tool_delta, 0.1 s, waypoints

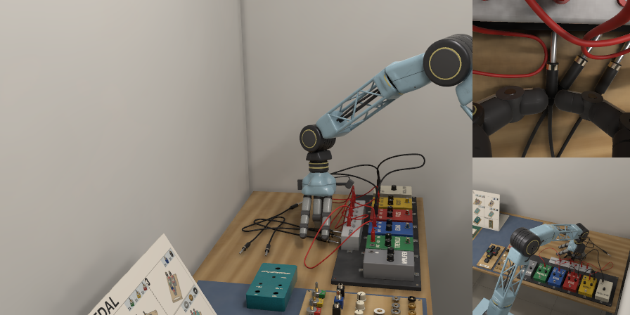R 219 710 1689, 0 99 -16, -28 -15 -95, 6, tips 0 -16 157, 30 119 162, 0 14 160, -30 125 157. Base. Camera 722, -1 27 96, 100 5 0

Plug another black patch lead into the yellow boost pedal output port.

R500500500500500500496t500503500i500506494m500496500r500500500 B500500500
